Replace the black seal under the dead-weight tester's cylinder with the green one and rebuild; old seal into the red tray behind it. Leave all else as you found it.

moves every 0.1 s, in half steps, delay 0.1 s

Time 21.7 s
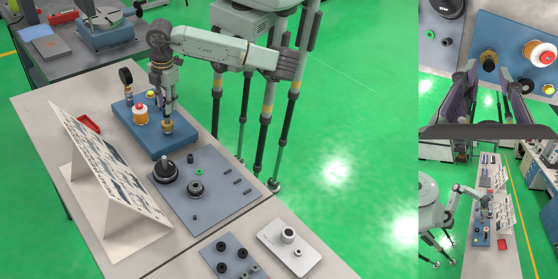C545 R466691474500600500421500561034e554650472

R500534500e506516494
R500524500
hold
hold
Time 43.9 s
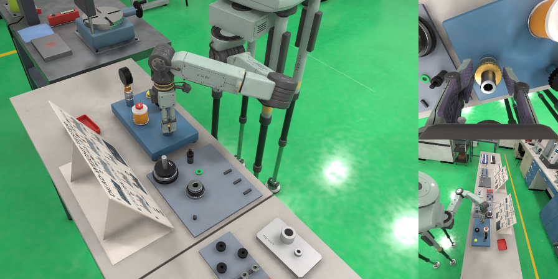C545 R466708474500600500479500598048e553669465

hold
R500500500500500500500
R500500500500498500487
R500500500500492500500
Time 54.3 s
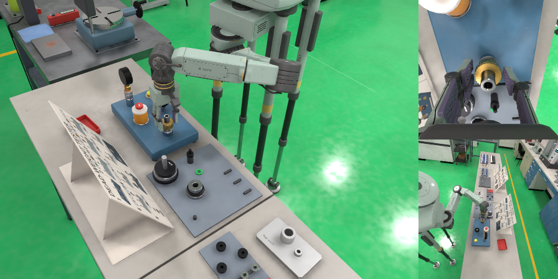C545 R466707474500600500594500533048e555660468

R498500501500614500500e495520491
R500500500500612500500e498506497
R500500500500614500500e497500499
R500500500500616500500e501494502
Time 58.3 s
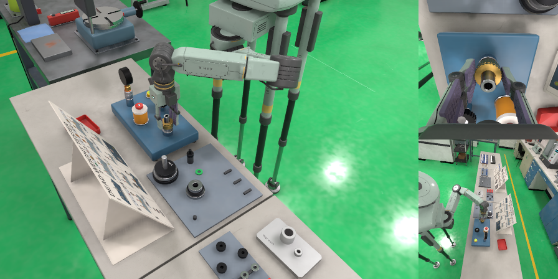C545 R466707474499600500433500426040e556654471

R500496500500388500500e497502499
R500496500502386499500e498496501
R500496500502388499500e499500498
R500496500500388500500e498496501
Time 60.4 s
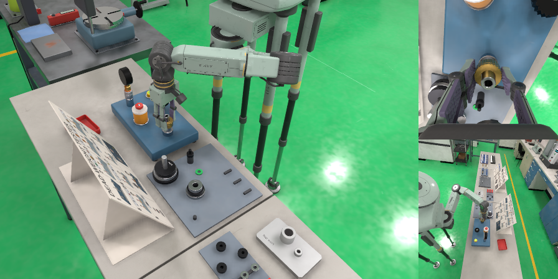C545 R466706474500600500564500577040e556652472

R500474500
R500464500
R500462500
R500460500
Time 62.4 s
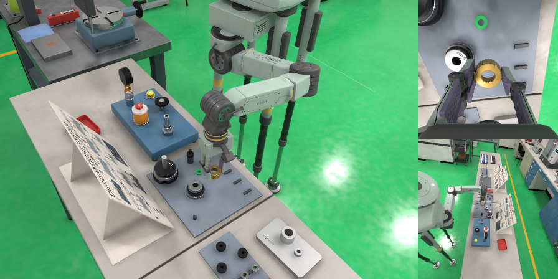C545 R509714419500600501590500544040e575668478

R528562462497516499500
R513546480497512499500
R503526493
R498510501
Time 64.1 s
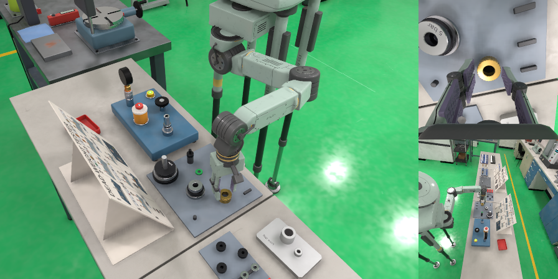C545 R512717415500600500594500535036e575667479

R445444571
R438450578
R436456579
R436462579
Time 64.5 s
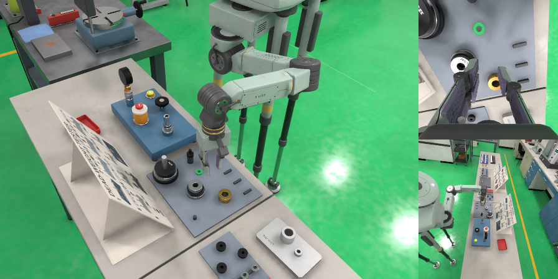C545 R501706430500600499594500535031e574660480

R434462583
R436466582
R432468584e470474490
R432472584
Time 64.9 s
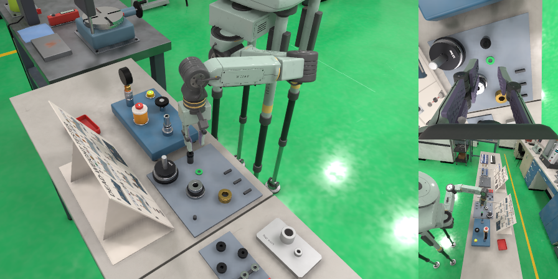C545 R485697450501600499594500535031e569653479

R434474583
R432480584e457472487
R434488583e451500469
R447504566e457512468
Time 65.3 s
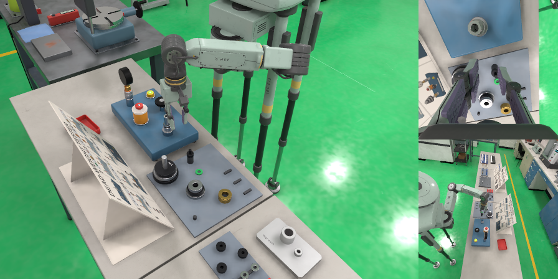C545 R473693465501600499594500535031e559648476

R461522548e470508478
R480536524e488510489
R492540510
R500528500
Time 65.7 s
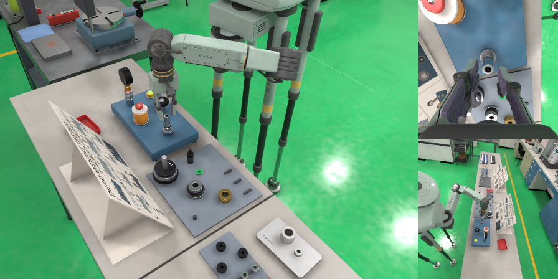C545 R466699474501600499594500535031e555651473

hold
hold
hold
R500500500500500500481
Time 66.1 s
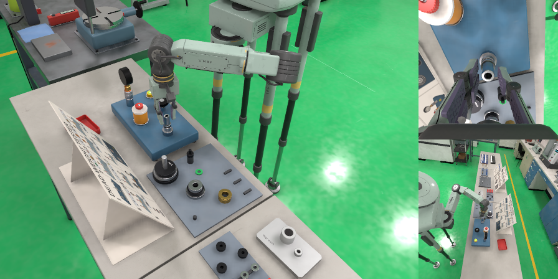C545 R466701474500600500594500535031e556651473

hold
hold
hold
hold
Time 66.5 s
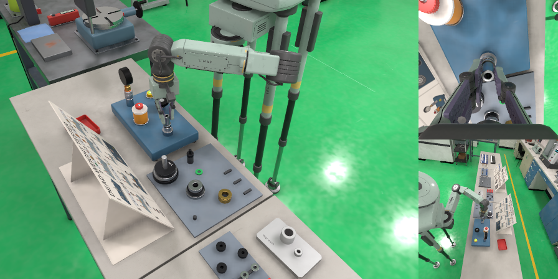C545 R466701474500600500594500535018e556651473

hold
R500500500500500500492
hold
hold
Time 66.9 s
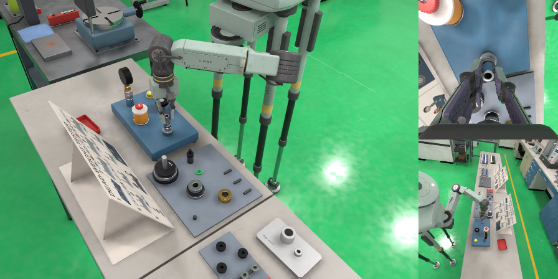C545 R466701474500600500594500535018e556651473

hold
R500486500
R502474499
R513470494
R530478488
R556504480
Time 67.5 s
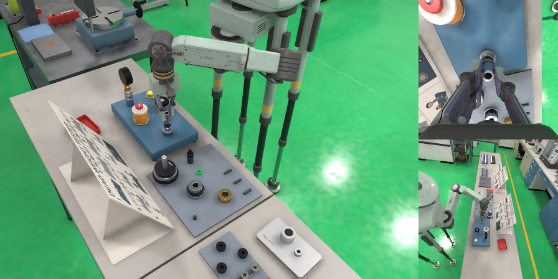C545 R468696473500600499594500535018e558650474

R575530473
R582548468
R582558468
R578564470e568560531
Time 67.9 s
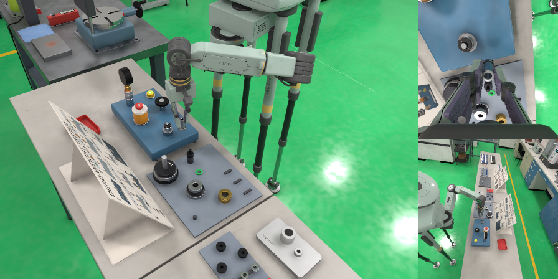C545 R483703467500600500594500535018e573659480

R575568473
R559562478
R543554483500500500500
R525538491
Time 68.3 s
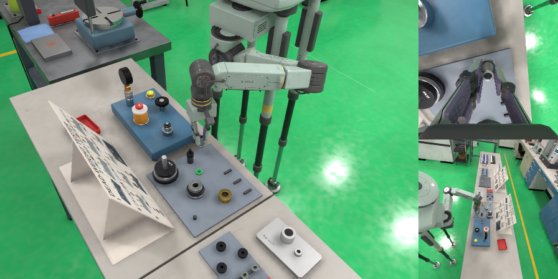C545 R497717462500600500594500535018e584670486

R510524496
R500510500
hold
hold
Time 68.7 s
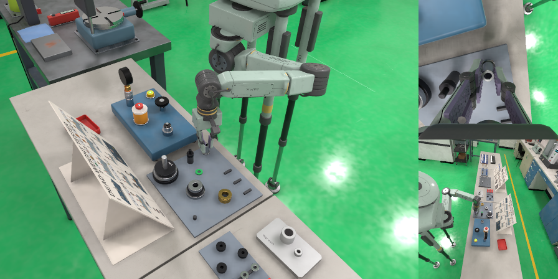C545 R500721461500600500594500535018e585672487

hold
R500500500500500500513
hold
hold
hold
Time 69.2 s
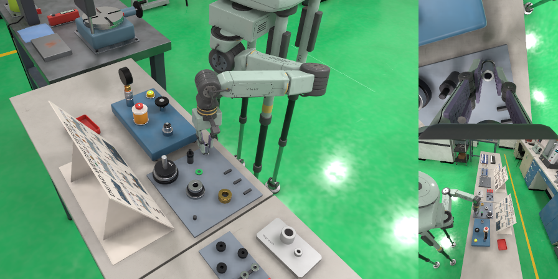C545 R499721461500600500594500535026e585672487

hold
hold
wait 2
R500480500500500500504
R498460501
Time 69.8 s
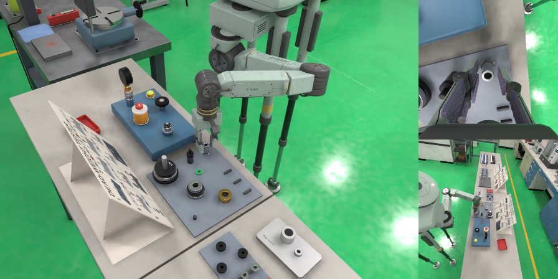C545 R500721461500600500594500535031e585671487

R483448506
R463444513
R444444520
R430444527
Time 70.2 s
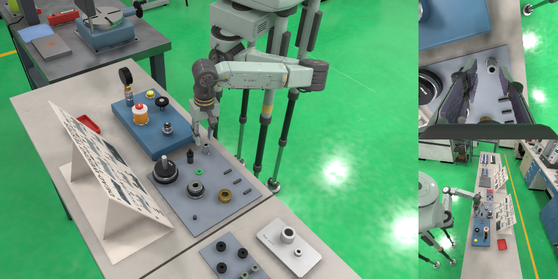C545 R494710463500600500594500535035e579663484

R420452531
R414462532
R414480532e425468462
R420498531e428480464
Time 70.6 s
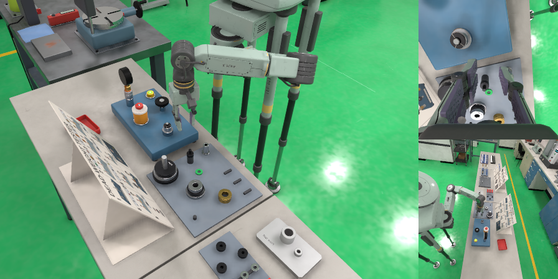C545 R477700470500600500594500535035e564653476

R441522522
R463538513
R485536507
R497526502
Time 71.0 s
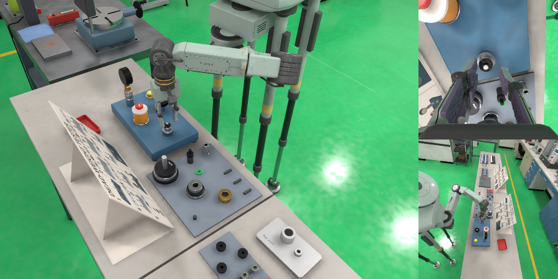C545 R466705474500600500594500535035e556653471

R502512499
hold
hold
R500500500500500500482
hold
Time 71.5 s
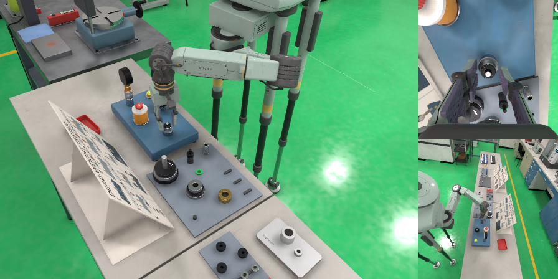C545 R466708474500600500594500535035e556654471

hold
hold
hold
hold
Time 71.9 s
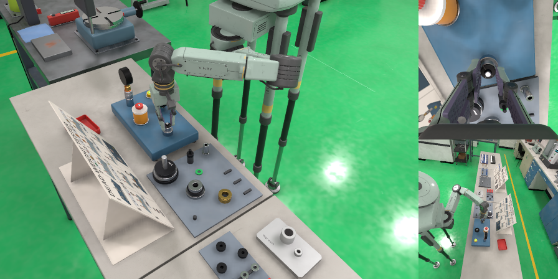C545 R466708474500600500594500535023e556654471

R500500500500500500492
hold
hold
hold
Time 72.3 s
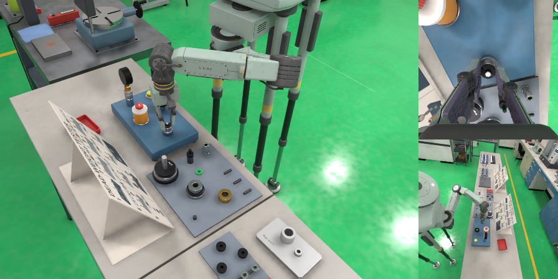C545 R466708474500600500594500535023e556654471

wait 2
R500482500
R497462499500502500500
R488448503500516500500
R473446505500532500500
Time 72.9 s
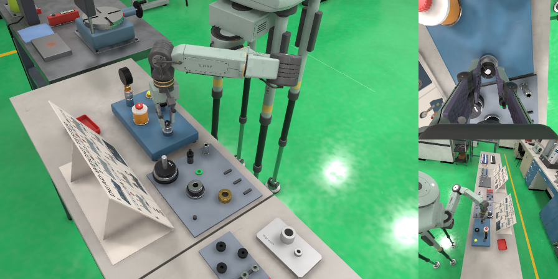C545 R466703474500600500594500534023e555652472

R445452510500540500500
R423462512500540500500
R409478516499540498500
R405490517500540500500
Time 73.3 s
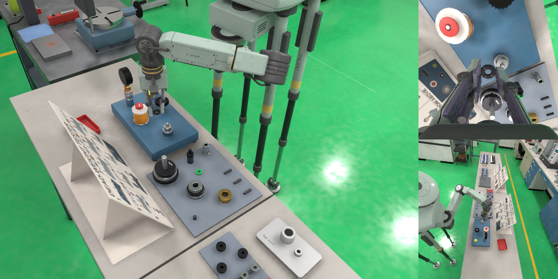C545 R453693476500600500600500506023e538649467

R403500518500540500500e399510478
R405508517499540503500
R405514517499540503500
R407518517499540503500
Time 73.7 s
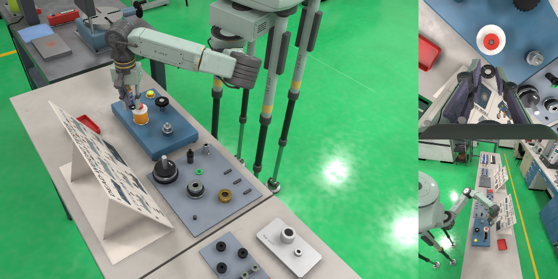C545 R433693480501600500597499477023e517651464

R407524517498540501500
R406528516498540501500
R408530515499540503500
R409536516499540503500
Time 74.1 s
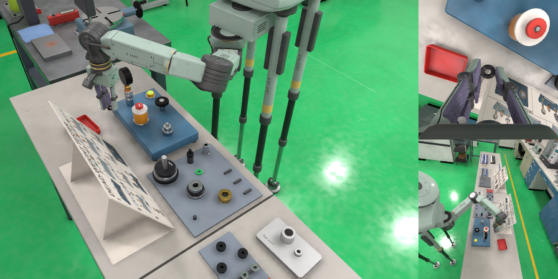C545 R413698484501600500586499449023e497655465

R412542517499540503500
R415550515499540503500
R423558512499542503500
R434564511499540503500
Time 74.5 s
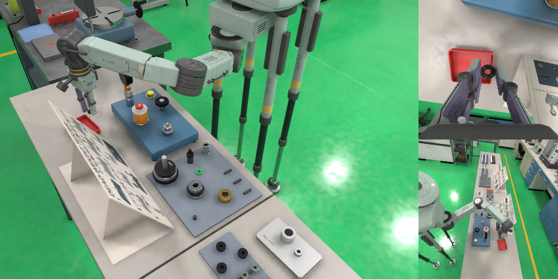C545 R395707487501600500568500426023e480661469

R452564506498540501500
R473558502500538500500
R488540500501524502500
R497518499
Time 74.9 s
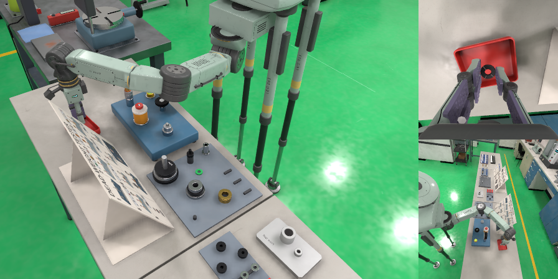C545 R386719489501600500544500410023e474668471

R502506499
hold
hold
hold
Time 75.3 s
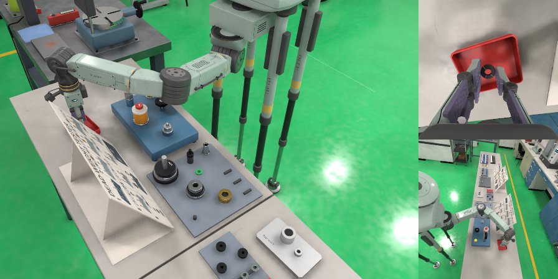C545 R386721489500600500543500410023e474669471

R501512502
R501522502
R500528500
R499524498
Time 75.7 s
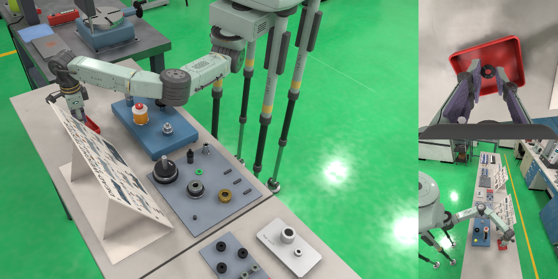C545 R386725489500600500544500410023e474670470

R500522500
R500516500
R500510500
hold
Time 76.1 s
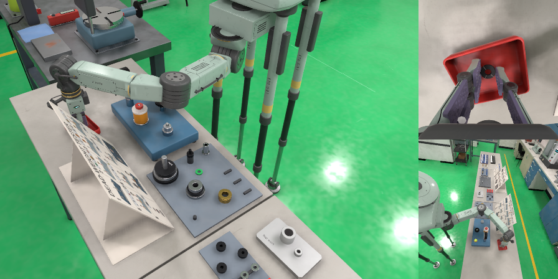C545 R386728489500600500544500410023e474672470

hold
R500502500500500500510
hold
hold
hold
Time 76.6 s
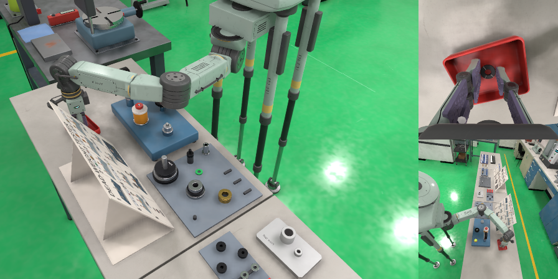C545 R386728489500600500544500410031e474672470

hold
hold
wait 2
R500474500500500500503
R502448499
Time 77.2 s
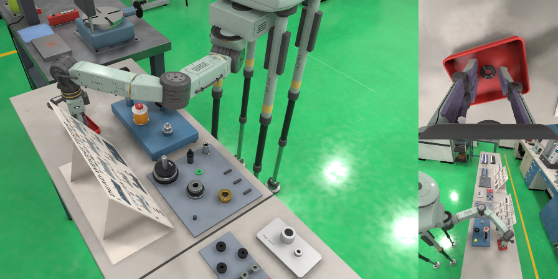C545 R386727489500600500544500410034e474671470

R510424496500490500500
R520418490500478500500
R540416480500472500500
R560420472500472500500e556464484
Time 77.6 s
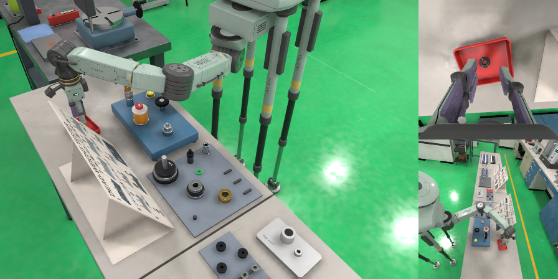C545 R391710487499600500555500416036e479662470

R578432463499474498500
R587446458501472497500
R593460456502472499500
R596468454502472499500
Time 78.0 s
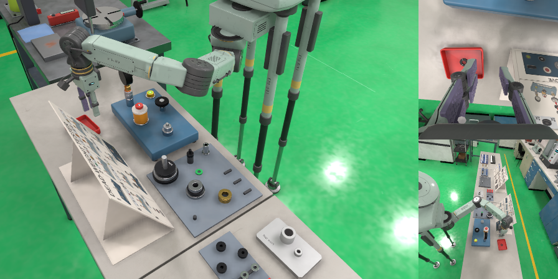C545 R408697478499600500570500429036e496656465

R601476454502474499500
R599482455501474497500
R600490452501472497500
R600494452502472499500
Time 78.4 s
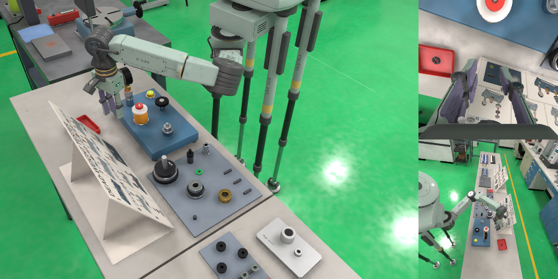C545 R429693469499600500583500444036e517654463

R603500450500472500500e600510502
R603504453499474498500
R599510455501474497500
R599514455502474499500
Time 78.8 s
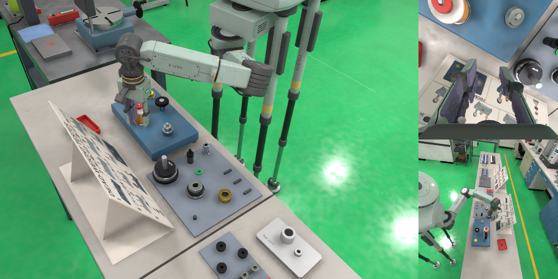C545 R451694458499600500592500462036e538656464

R600520452502472499500
R598526453501472497500
R598536453501472497500
R591542458499474498500
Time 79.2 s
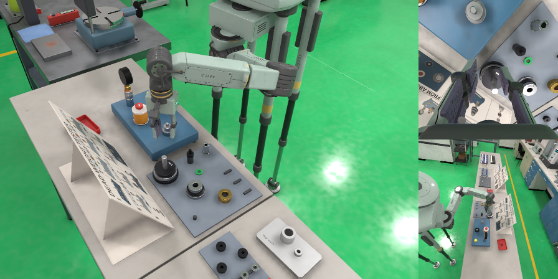C545 R472699448500600500598500482036e557660469

R588550460500474500500
R581560464500474500500e563540527
R570576468499472498500e550546521
R552582475499472498500e542542519
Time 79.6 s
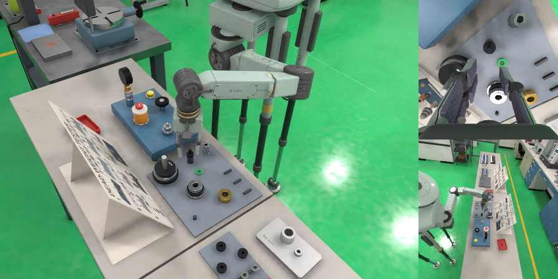C545 R489712441500600500600500501036e571668475

R534574483500472500500
R515552493500476500500
R504530500499486498500
R500510500499494498500
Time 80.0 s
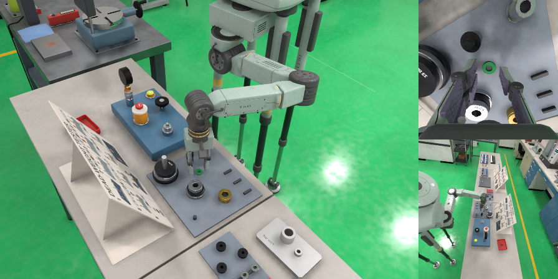C545 R494724438500600500598500518036e575673477

R500500500
hold
hold
R500504500
R503508501
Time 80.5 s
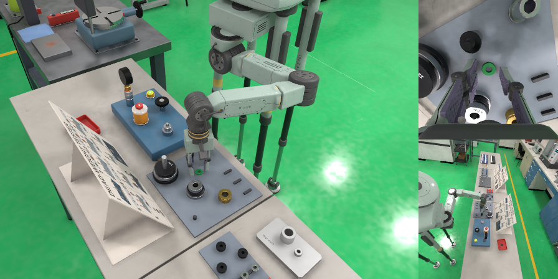C545 R494725438500600500598500519036e574673477

R503512501
R501512502
R500508500
R500504500
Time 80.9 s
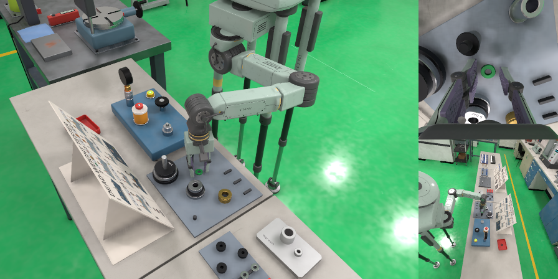C545 R494727438500600500598500519036e575674477

hold
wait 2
R500500500500500500481
hold
hold
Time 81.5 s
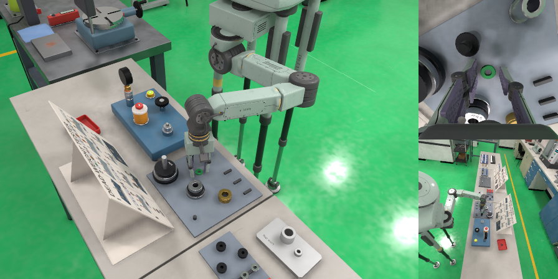C545 R494727438500600500598500519030e575674477

hold
hold
hold
R500500500500500500492
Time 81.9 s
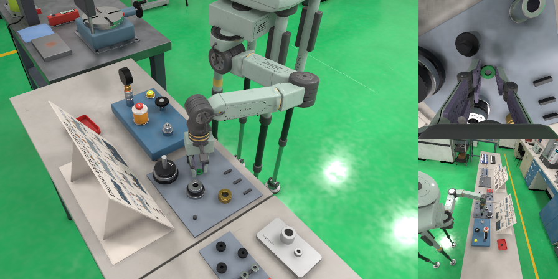C545 R494727438500600500598500519023e575674477

hold
hold
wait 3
R500494500
R500484500
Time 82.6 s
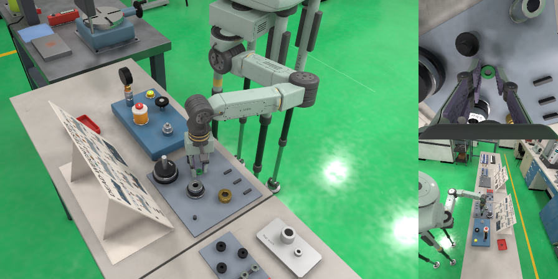C545 R494727439500600500598500519023e575674477

R498458501500496500500
R494430506500494500500
R486408518500492500500
R475404532500492500500
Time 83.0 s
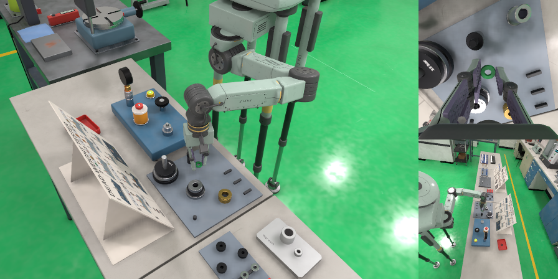C545 R493713440500600500597500522023e573667477

R461412550500492500500
R448430565502492499500
R437452577503492501500
R432472584503492501500e459468488
